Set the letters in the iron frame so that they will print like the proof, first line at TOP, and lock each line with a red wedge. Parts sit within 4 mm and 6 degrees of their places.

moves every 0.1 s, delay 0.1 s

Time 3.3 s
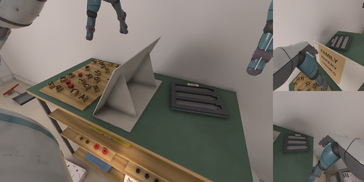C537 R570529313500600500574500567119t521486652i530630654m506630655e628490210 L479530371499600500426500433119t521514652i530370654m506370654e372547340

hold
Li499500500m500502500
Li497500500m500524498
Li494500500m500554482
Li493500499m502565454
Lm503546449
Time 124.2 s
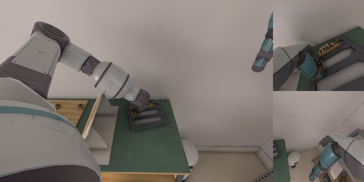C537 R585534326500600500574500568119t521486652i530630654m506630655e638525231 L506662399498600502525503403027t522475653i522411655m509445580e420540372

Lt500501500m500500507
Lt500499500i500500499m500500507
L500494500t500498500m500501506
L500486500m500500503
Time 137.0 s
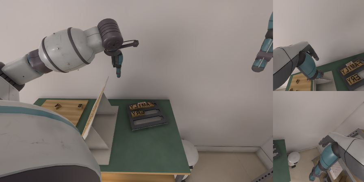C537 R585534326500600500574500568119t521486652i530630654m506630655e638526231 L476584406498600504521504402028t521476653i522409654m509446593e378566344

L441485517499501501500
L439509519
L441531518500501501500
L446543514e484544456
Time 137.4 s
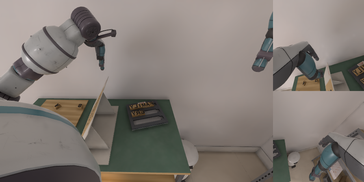C537 R585534326500600500574500568119t521486652i530630654m506630655e638525231 L453580412498600502519503402028t521476653i522409654m509446593e373580334

L451551509501501501500e484541452
L455554505e486536452
L458557503500501500500e488533452
L460558503500501500500e491530454
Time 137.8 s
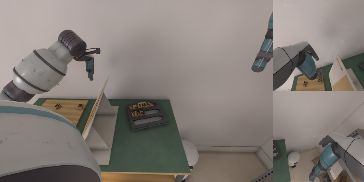C537 R585534326500600500574500568119t521486652i530630654m506630655e638526231 L434601415498600503518503402028t521476653i522409654m509446593e367597316

L461559502501502500500e493526455
L460560502
L461559502500501500500
L461558502500501500500
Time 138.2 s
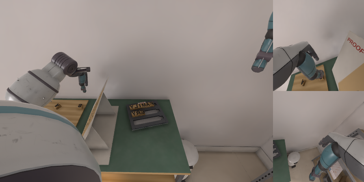C537 R585534326500600500574500568119t521486652i530630654m506630655e638526231 L418624416498600503515503401028t521476653i522409654m509446593e364608298

L462557502e499515467
L464554501501501500500e499512471
L471547501501501500500e500509478
L478538501
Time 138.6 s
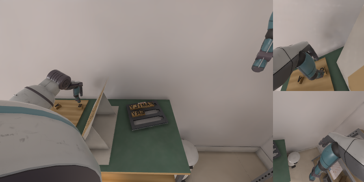C537 R585534326500600500574500568119t521486652i530630654m506630655e638525231 L403647417498600502514502401028t521476653i522409654m509446593e364614286

L488525501
L495517500
L499508500
hold
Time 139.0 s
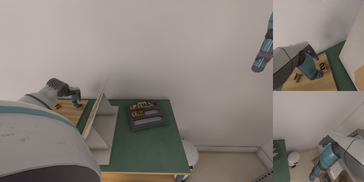C537 R585534326500600500574500568119t521486652i530630654m506630655e638526231 L398657417498600503514503401028t521476653i522409654m509446593e365617281

L500499500500501500500
hold
L500499500500500500500
hold
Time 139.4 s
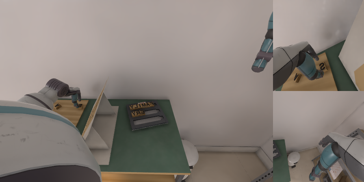C537 R585534326500600500574500568119t521486652i530630654m506630655e638526231 L398657417498600503513503401028t521476653i522409654m509446593e365617281

hold
L502502501500502500500
L503504501499503500500
L503509501499503500500
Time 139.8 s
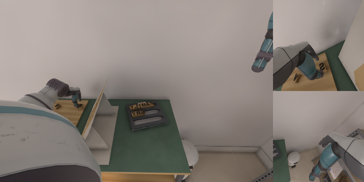C537 R585534326500600500574500568119t521486652i530630654m506630655e638526231 L399657417498600503511503401028t521476653i522409654m509446593e365617281

L501514501
L500516500t500496500i500503500
L500513500t500495500i500504500
L500508500i500504500
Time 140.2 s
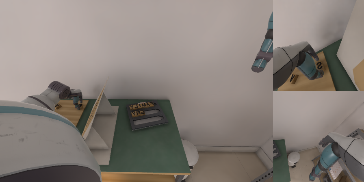C537 R585534326500600500574500568119t521486652i530630654m506630655e638526231 L399662417498600502510502400025t521474653i522410655m509446593e366617281

Lt500496500i500504500
Li501504500
Lt500494499i501507499m500500499
Lt502482496i503518496m500500496
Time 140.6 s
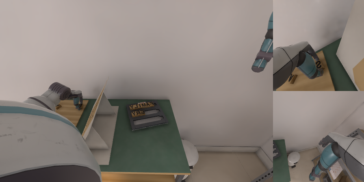C537 R585534326500600500574500568119t521486652i530630654m506630655e638526231 L399663417498600502510502400021t521471653i523413655m509446593e366618281

L500498500t503474492i504526492
L500490500500501500500t502477493i503523493m500500496
L502477499500504500500t502477494i503523494m500500496
L507461495500511500500t502479495i503521494m500500496
